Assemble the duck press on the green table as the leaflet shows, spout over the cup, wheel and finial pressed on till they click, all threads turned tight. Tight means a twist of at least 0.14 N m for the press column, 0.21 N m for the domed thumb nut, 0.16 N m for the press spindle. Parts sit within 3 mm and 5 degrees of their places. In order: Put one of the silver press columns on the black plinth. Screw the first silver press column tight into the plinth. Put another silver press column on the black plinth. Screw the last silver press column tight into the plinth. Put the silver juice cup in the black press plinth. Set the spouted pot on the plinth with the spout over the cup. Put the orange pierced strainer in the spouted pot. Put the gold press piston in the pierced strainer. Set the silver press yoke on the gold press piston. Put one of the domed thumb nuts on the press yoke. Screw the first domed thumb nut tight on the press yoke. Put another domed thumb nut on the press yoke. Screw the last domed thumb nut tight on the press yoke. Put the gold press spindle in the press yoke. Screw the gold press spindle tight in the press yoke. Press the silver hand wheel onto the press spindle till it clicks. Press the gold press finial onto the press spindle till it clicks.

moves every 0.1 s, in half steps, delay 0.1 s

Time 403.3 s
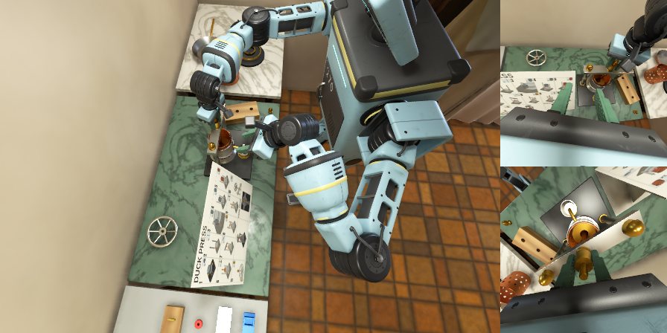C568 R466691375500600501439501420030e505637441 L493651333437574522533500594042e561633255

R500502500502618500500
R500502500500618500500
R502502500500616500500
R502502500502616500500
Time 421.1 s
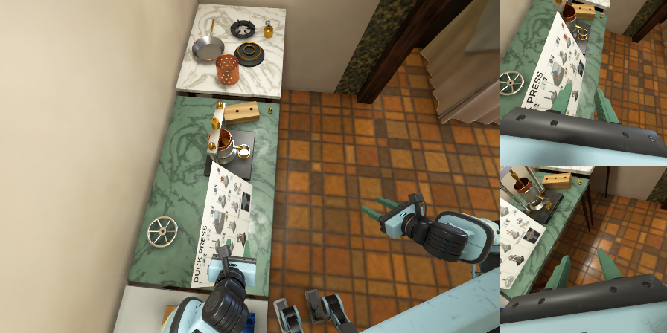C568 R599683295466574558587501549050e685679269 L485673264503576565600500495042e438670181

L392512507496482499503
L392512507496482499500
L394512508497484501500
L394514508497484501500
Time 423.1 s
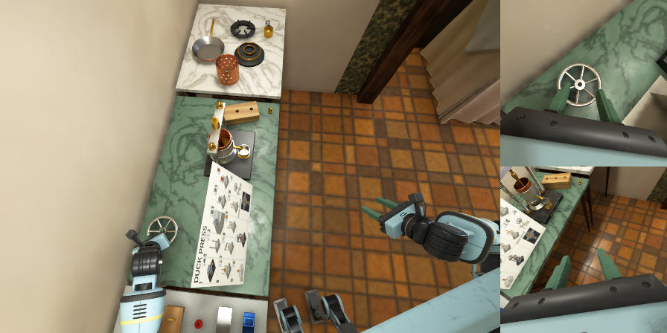C568 R599683295467574558587501549050e685679269 L407729274472583547586500551048e439681173

hold
hold
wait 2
L499508504
L495520509
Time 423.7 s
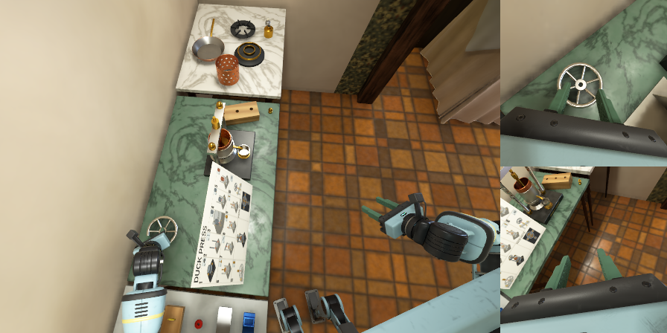C568 R599683295467574558587501549050e685679269 L406731274471583547585500552048e440682174

L490540513
L488554519
L488566521499502502500
L488568521
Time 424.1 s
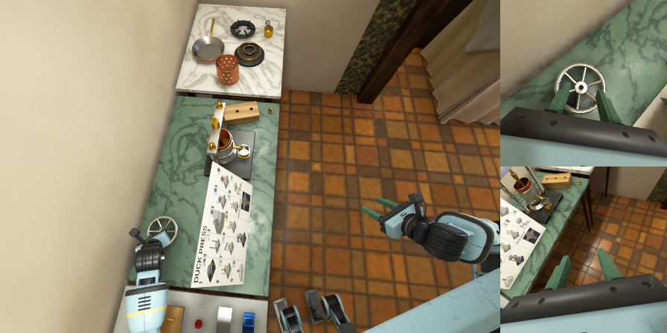C568 R599683295467574558587501549050e685679269 L404738277471584547585500552048e442686178

L492560514
L495550507
L497538501
L499526502
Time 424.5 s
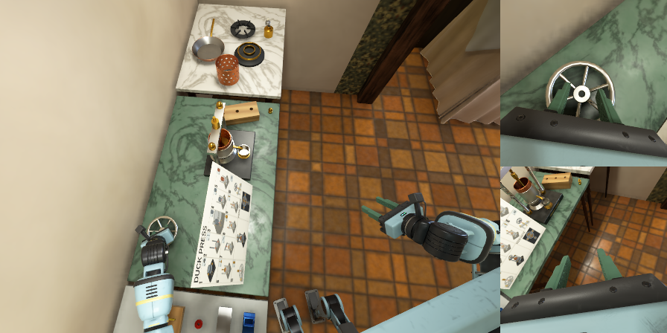C568 R599683295467574558587501549050e685679269 L402753280471584547586501551048e446693184

L499512502
hold
hold
L500502500500500500460
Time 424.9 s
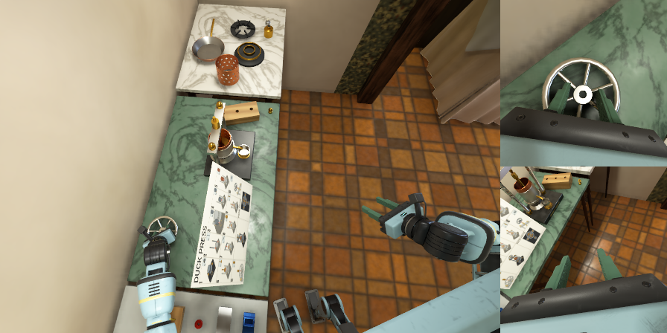C568 R599683295467574558587501549050e685679269 L402755280471583547586501551048e446694185

L500502500500500500460
L500502500500500500460
L500504500500500500468
hold
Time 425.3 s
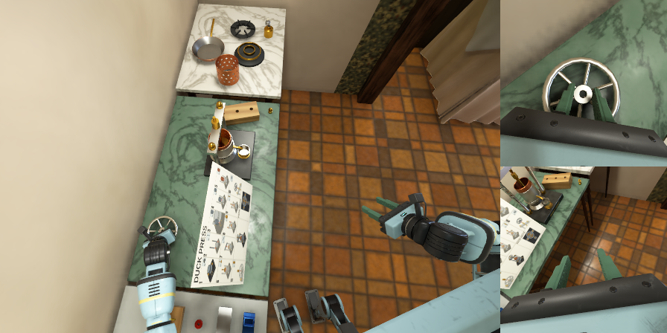C568 R599683295467574558587501549050e685679269 L402755280471583547586501551033e446694184

hold
L500490500
L500474500
L501440503500504500500
L502414501500508500500
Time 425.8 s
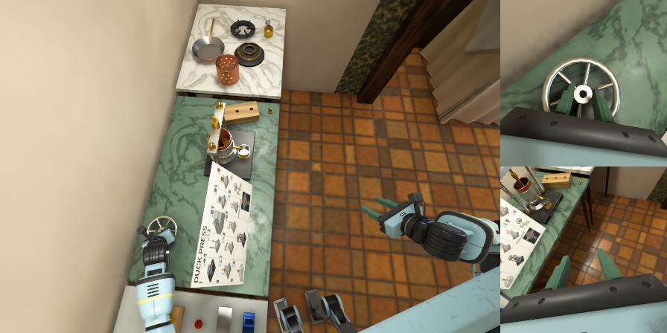C568 R599683296467575558587501549050e685679269 L403750280472584547586501550033e445692183

R501500498 L505394498501510498500
L508388497503512499500
L508386497502516501500
L507388498500516500500
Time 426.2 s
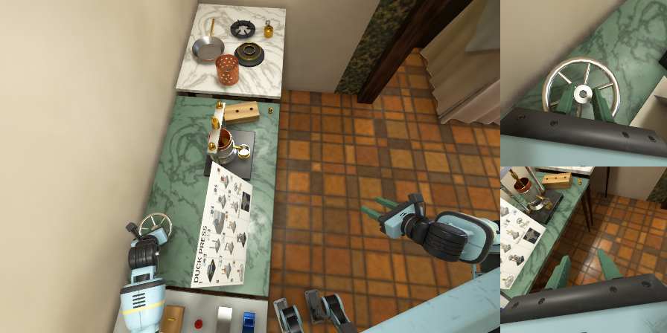C568 R599683295467574558587501549050e685679269 L404730280476584549590500544033e441685180

L507388498500514500500
L510386497500514500500
L510386497502516501500
L513388501502516501500
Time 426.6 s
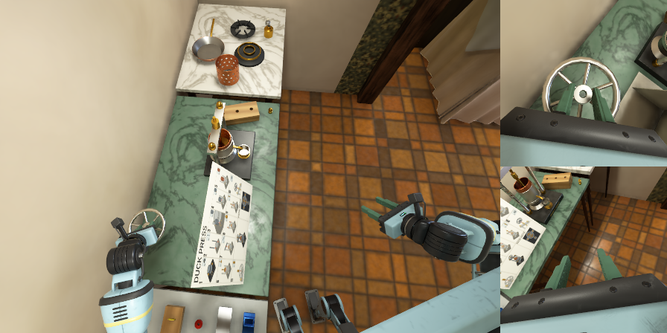C568 R599683295467574558587501549050e684679269 L406703279483584552595500531032e439675179

L524390505500514500500
L537394510500514500500
L551402518500514500500
L562412524502516501500
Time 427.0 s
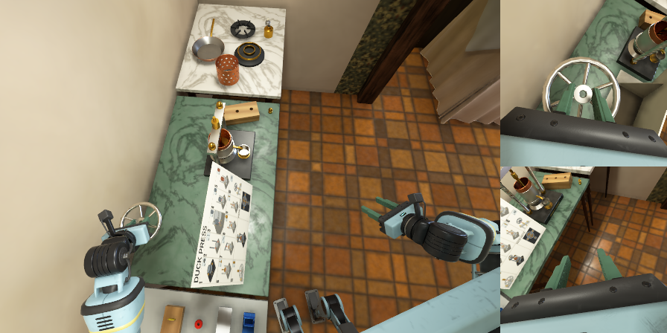C568 R599683295467574558587501549050e684679269 L414681281489584553598500521032e439670186

L576428530502516501500
L585442535500514500500
L594456541500514500500
L597468542500514500500
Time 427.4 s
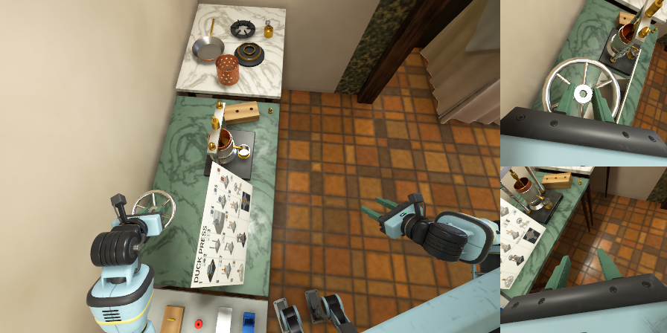C568 R599683295467574558587501549050e684679269 L432668289495584554600500510032e442667197

L600480541500514500500
L600484541501516498500
L599486543501516498500
L599486543500514500500
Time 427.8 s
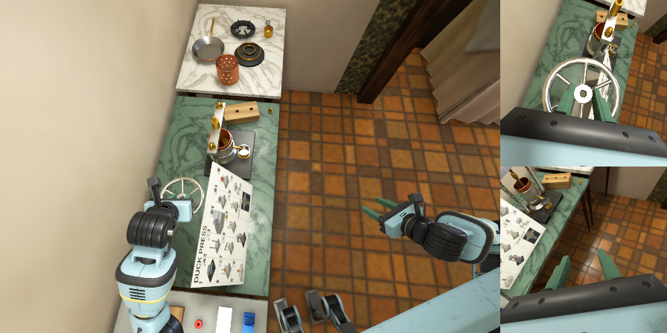C568 R599683295467575558587501549050e684679269 L454665298501584554600499498032e447667208

L601488544502514501500
L599486543503516499500
L600486541500516500500
L598484540500514500500
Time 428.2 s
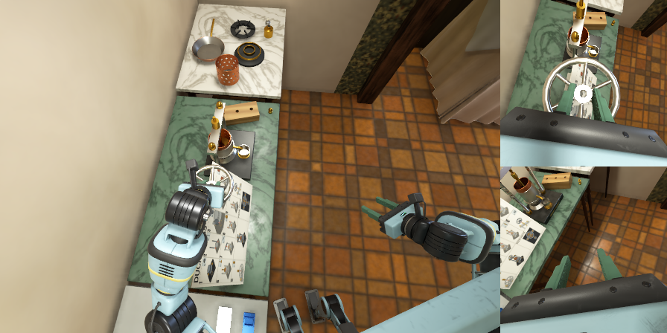C568 R599683295467575558587501549050e684679269 L476663308507584554599500487032e455665221

L592488538500514500500
L581488534501512498500
L557490524503508499500
L535492514502506501500
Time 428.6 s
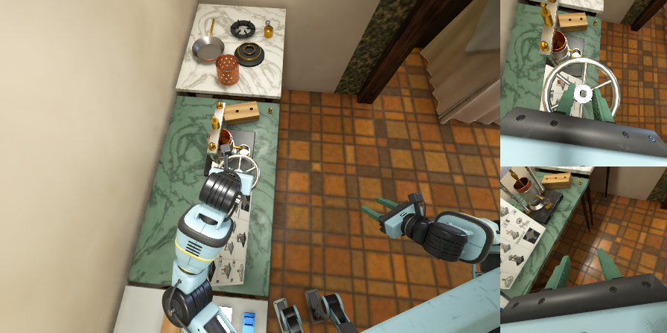C568 R599683295467574558587501549050e684679269 L493661315512584553598499478032e463663230

L515496506
hold
hold
hold
B502499502
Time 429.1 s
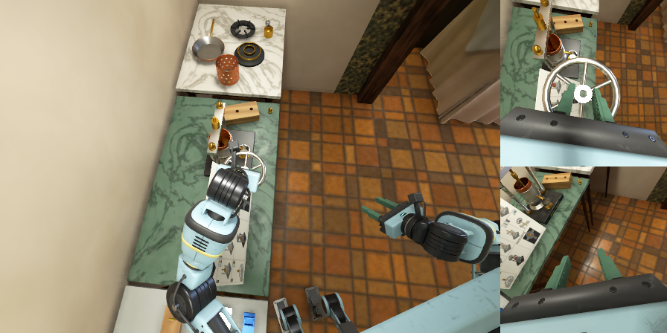C568 R599683295467574558587501549050e684679269 L495661316513584553597500477032e465662231

B509495507
B519489515
R501502507500500500500 B529484522
B538479529
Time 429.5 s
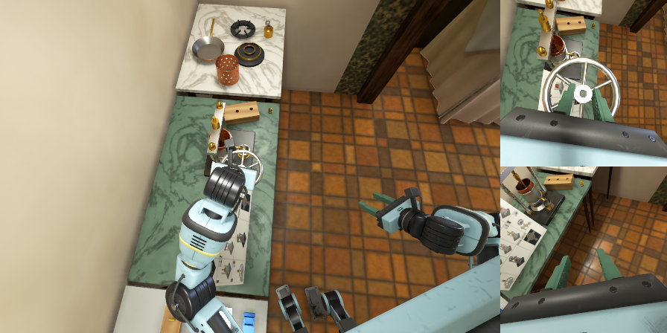C568 R596683304464574557585500553050e682679282 L491660320510584554598500481032e464662235

B545476534
B551473539
B555472542
B558470544
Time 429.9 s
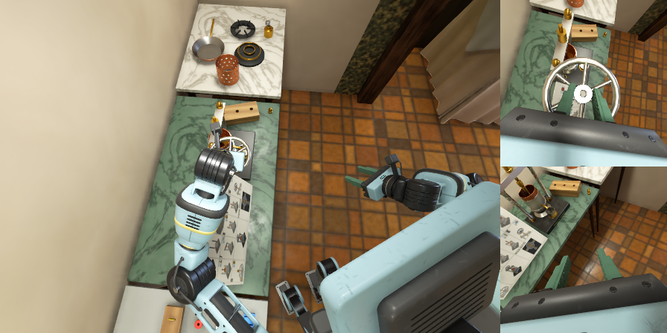C568 R586683329458574552578500562050e674679316 L480661332504584554600500493032e463662244

B558470545
B557471544
R499500497 B554472541
B549474537
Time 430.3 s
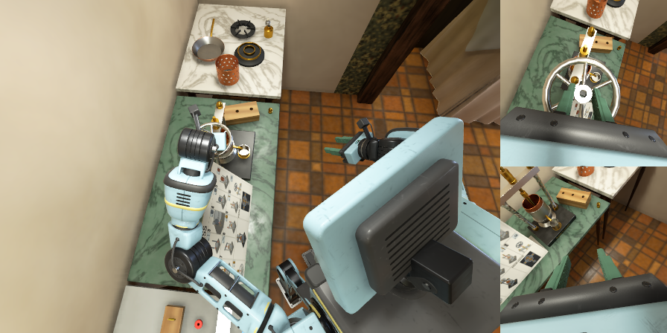C568 R572683352452574547570501571050e663679346 L466661344498584554600500504032e460662253

B542478533
B534482527
B525486520
B516491513
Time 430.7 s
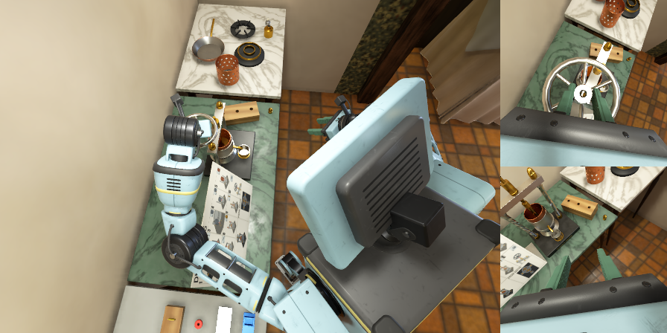C568 R558683371448575541563501578050e647679378 L454661352493584554599500514032e457662262

hold
hold
hold
hold
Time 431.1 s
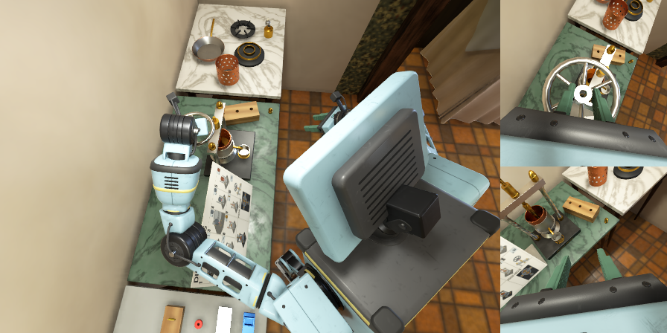C568 R557683372447574541562500578050e646679380 L453661352492584554599500515032e456662262

hold
hold
hold
hold
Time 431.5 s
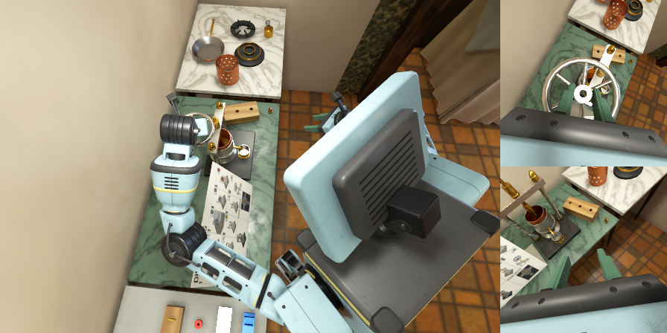C568 R557683372447574541562500578050e646679380 L453661352492584554599500515032e457662262

hold
hold
L504500507500502500500
L510504518500506500500
L519512535500510500500
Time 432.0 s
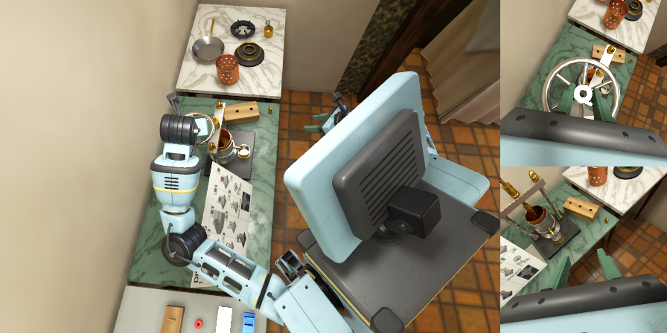C568 R557683372447574541562500578050e646679380 L453661353492584554599500515032e457662263

L527518547501514501500
L534524563501518501500
L536528570500520500500
L535526565501520499500
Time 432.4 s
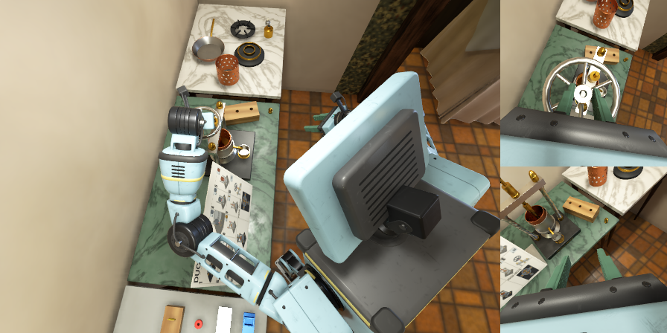C568 R557683372447574541562500578050e646679380 L460667365499584554600500502032e463663273

L529520554503516500500
L517512535501510501500
L508504521501506501500
L503498508
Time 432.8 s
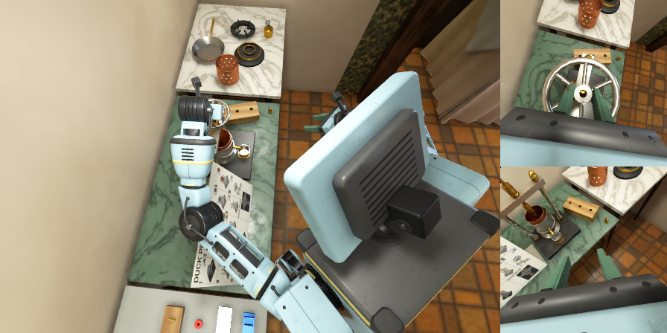C568 R557683372447574541562500578050e646679380 L464671375504584554600500492032e467663278

hold
hold
hold
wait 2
L500498500501502499500
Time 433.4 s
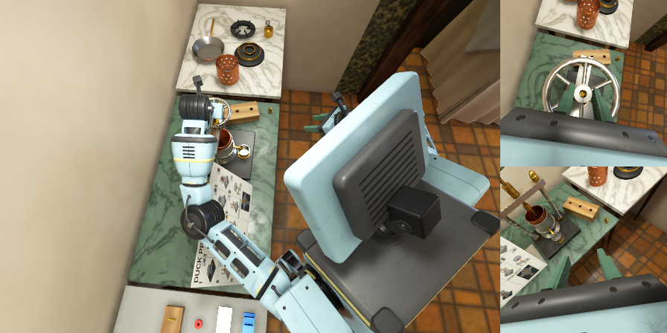C568 R557683372447574541562501578050e646679380 L465671376505584555600500491032e468662279

L500500500501504499500
L501500499500504500500
L501500499501504501500
L501500499503506500500
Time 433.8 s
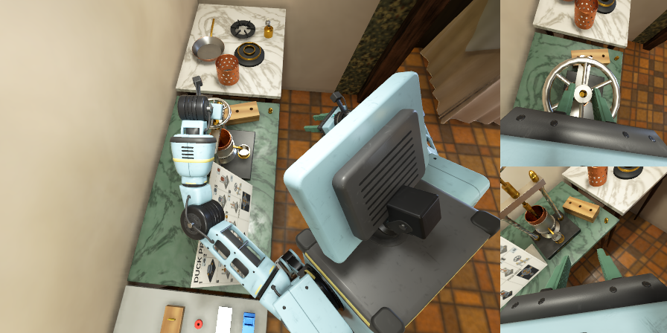C568 R557683372447574541562500578050e646679380 L465672376507583555599500488032e467663279

L501500499
L500500500500502500500
L500504500500502500500
L501506499
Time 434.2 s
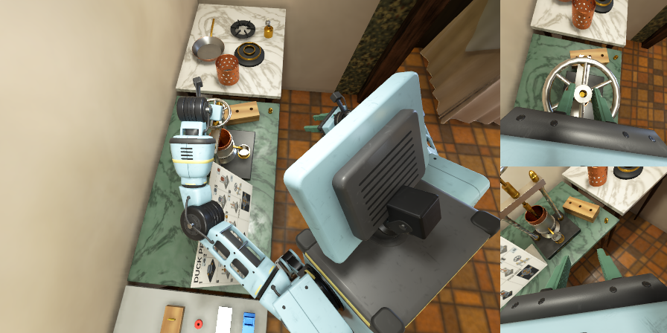C568 R557683372447574541562500578050e646679380 L465673376508583555599500485032e467664279

L500508497
L501508499
L501508499
L500506500
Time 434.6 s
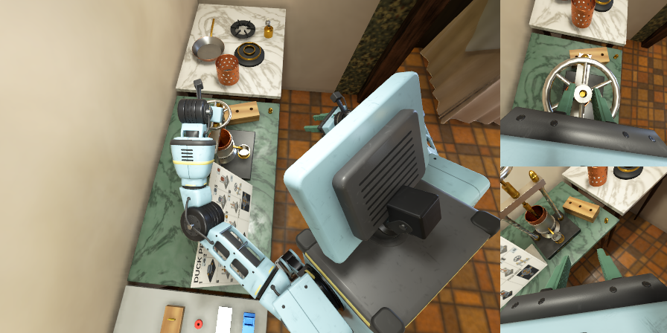C568 R557683372447574541562500578050e646679380 L465676376508583555599500485032e467665278

L500506500
L501508499
L500508500
L500508500
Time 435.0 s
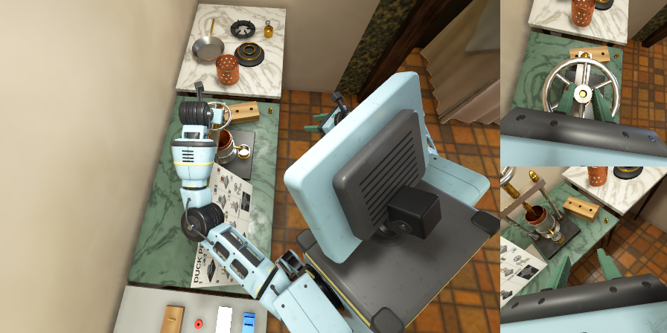C568 R557683372447574541562500578050e646679380 L465678376508583555599500485032e467667278

L500508500
L500510500
L500506500
L500508500
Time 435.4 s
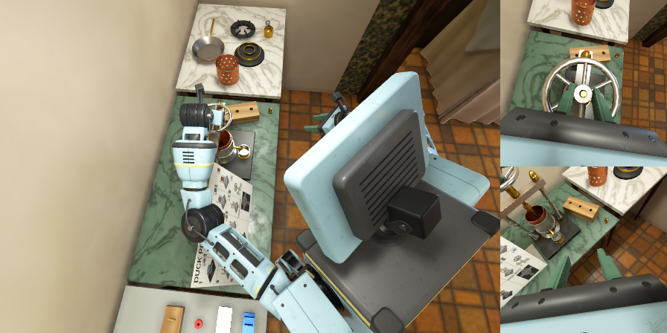C568 R557683372447574541562500578050e646679380 L465680376508583555599500485032e467668277

L500506500
L500508500
hold
L500498500500500500500
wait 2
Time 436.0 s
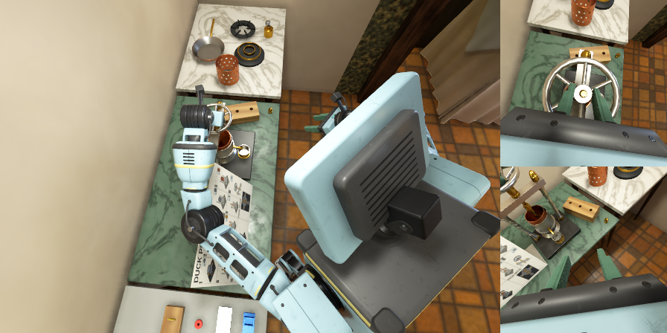C568 R557683372447574541562501578050e646679380 L465680376508583556599500485032e466669277

hold
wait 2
L500500500497500500500
L500504500
L501510499
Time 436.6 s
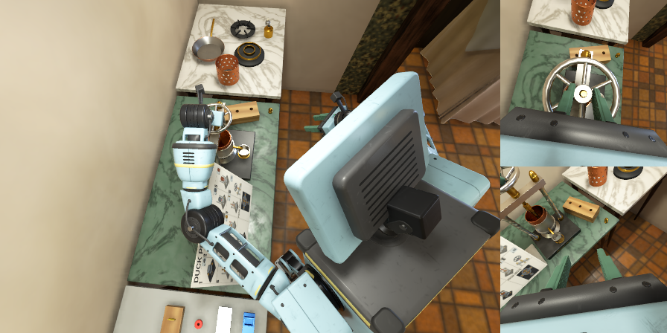C568 R557683372447574541562500578050e646679380 L465680376508583555599500485032e467668277

L501514499500500500500
L500518500
L500522500
L500528500
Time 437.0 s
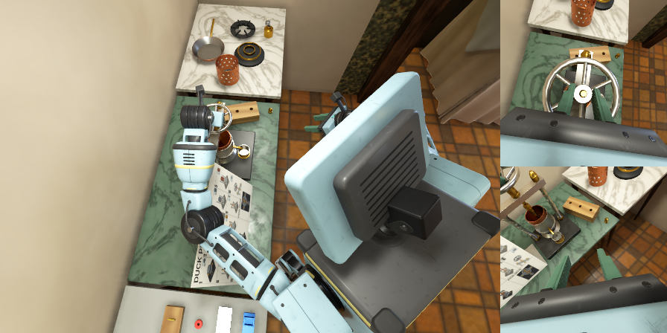C568 R557683372447574541562500578050e646679380 L465680376508582556599500485032e466669277

L500532500
L500536500
L500540500
L500544500
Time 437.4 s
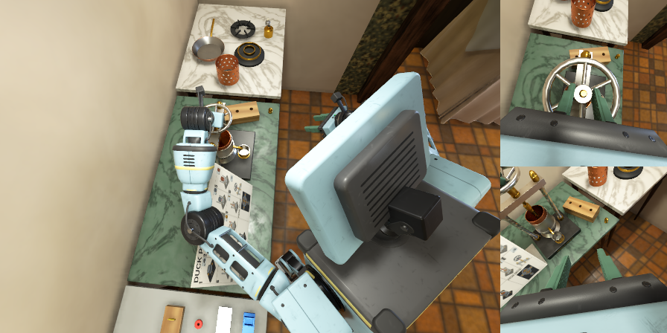C568 R557683372447574541562500578050e646679380 L465681376508581558599501485032e466670276

L500550500
R497502503 L497500503500500500500
hold
hold
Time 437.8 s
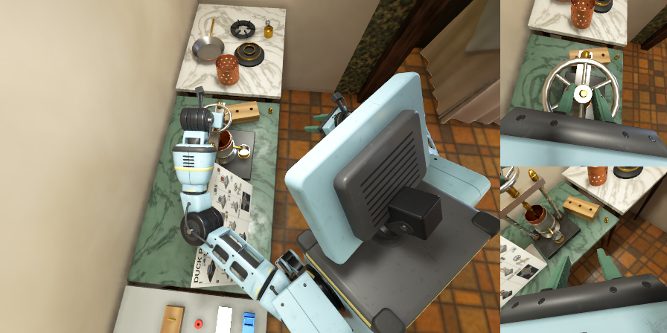C568 R557684372447574541562501578050e646680380 L465681376509581558599500485031e466670276

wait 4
L499498501
L499496501
L499494501
L499492501
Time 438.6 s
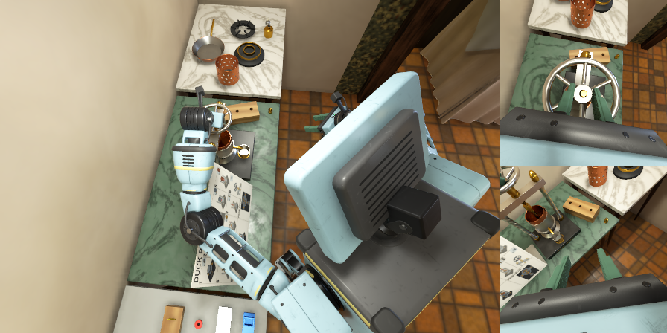C568 R557683372447574541562500578050e646679380 L465681376509581558599500485031e466670276

L499490501
L499488501
hold
hold
L501498499500500500500
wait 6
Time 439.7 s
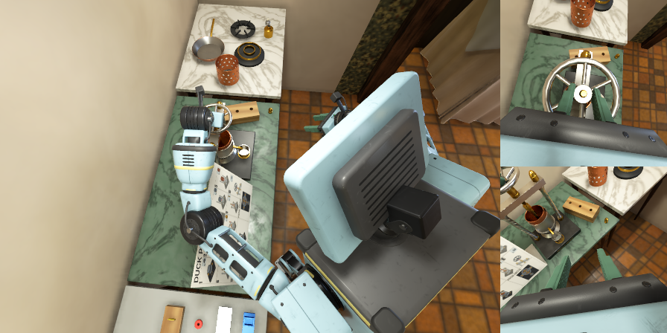C568 R557683372447574541562500578050e646679380 L465681376509582557599500485031e466669276

hold
R497506509 L501498499500500500515
R493516519 L500496500
R488532533500498500500 L499486501
R480546547501496501500 L496470502500498500500
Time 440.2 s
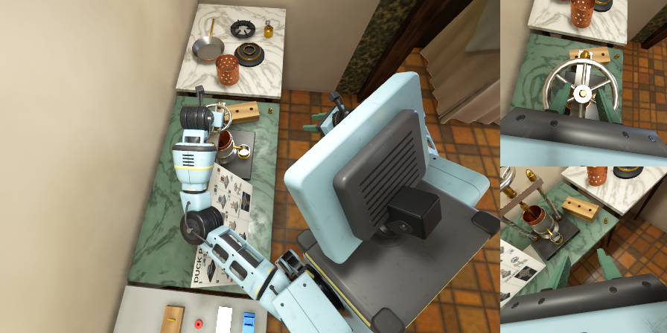C568 R556686375447574541562500579050e647680379 L465680376509581557599500485046e466669276

R475558562501496501500 L493450493501496501500
R474564569501494501500 L487436479503492500500
R474566569501494501500 L472440451504482498500
R474566569502496504500 L457450429506470500500
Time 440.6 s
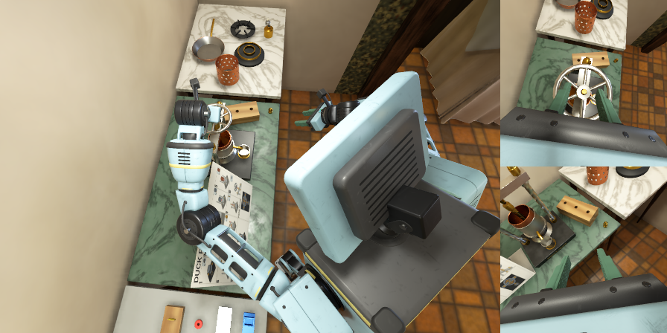C568 R550701390445574539558500581050e652687376 L462666371504580560600501492046e463663273

R472566570502496504500 L448456418506464500500
R472566570501496501500 L448456415507464498500
R472566570501494501500 L449456417508466500500
R474568572501494501500e481516496 L449456417507466501500
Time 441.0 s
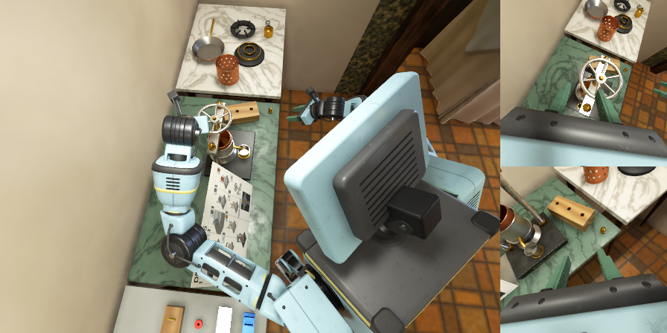C568 R544716406443573538555500583050e650692374 L450657353487576563598500519046e455663258

R474568572501496501500e476514499 L452458422504468501500
R474568572503496503500e469516498 L457464432504472501500
R472570570503496503500 L467476450503480500500
R474566569501496501500 L481484468501486501500
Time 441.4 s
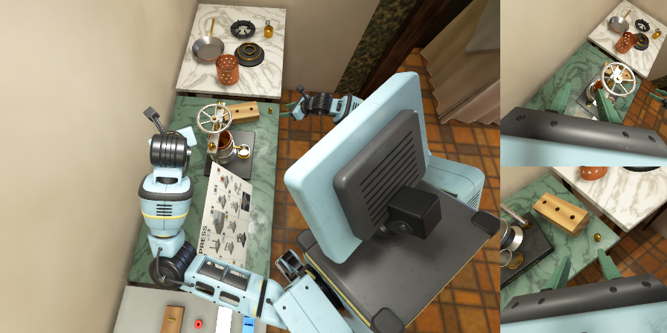C568 R539731421441572537552500585050e643696374 L441649338474574562592500539046e451660248

R476564563501496501500 L491494486
R480554556501496501500
R487538540501496501500
R491522524
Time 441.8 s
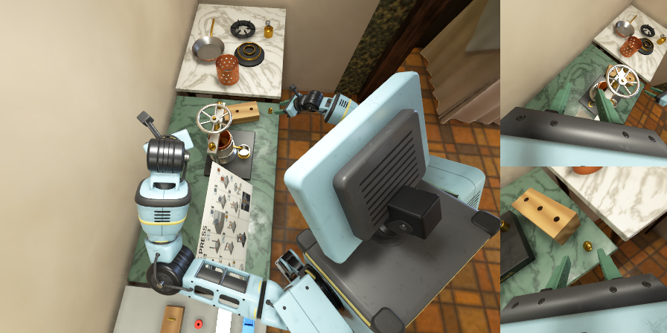C568 R535743433439572535549499587050e634698374 L440648336472574561591500542046e450660247

R496510510
R499502504
hold
hold
hold
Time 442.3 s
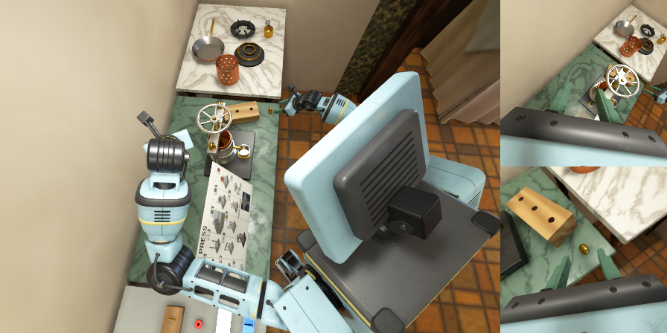C568 R535745435439571535549499587050e633698373 L440648336472574561591500542046e450660247

hold
R494506503
R487514505
R478526509
R471536516
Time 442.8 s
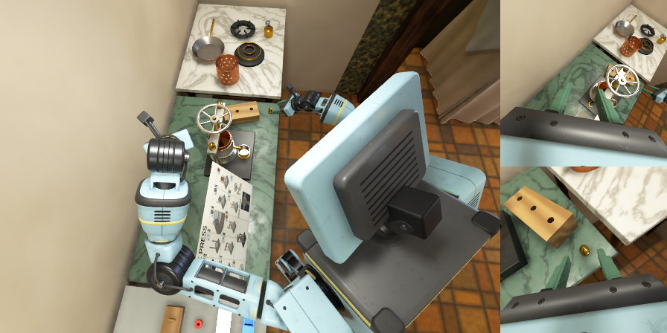C568 R532748436439571535549499587050e628699373 L440648336472574561591500542046e450660247

R468542517
R471542516
R481534512
R490520507
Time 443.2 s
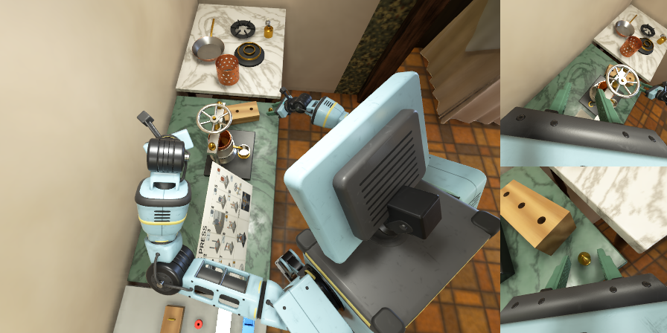C568 R526756439439571535549499587050e616700371 L440648336472574561591500542046e450660247

R497510503
hold
hold
R500500500500500500460
R500500500500500500460
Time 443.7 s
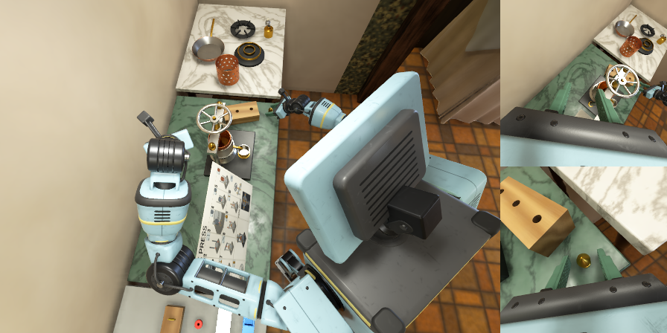C568 R526758439439571535549499587050e615700370 L440648336472574561591500542046e450660247

R500500500500500500460
R500500500500500500465
hold
hold
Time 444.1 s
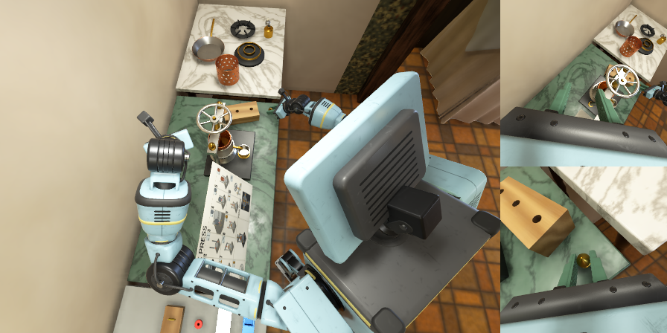C568 R526758439439571535549499587022e615700370 L440648336472574561591500542046e450660247

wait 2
R499488499
R497472497
R490448490
R480432478
